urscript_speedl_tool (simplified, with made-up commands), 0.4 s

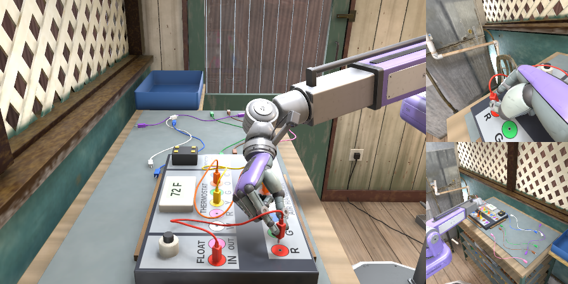R 115 366 487, 48 66 -58, -77 0 -63, 0, tips 14 41 122, 15 64 122, 7 33 71, -8 29 65, -17 31 57. Base. Camera 467, 0 40 92, 100 0 0

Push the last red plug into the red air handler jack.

speedl(in_tool([-0.008, -0.002, 0.014, 0.00, 0.02, 0.00]), a=5)
rq_move(254)
set_thumb([-0.002, -0.009, 0.005])
set_index([-0.001, 0.007, 0.001])
set_middle([0.000, 0.001, 0.010])
set_ring([-0.002, -0.001, 0.007])
set_little([-0.002, 0.000, 0.005])
set_base([0.000, 0.000, 0.000])
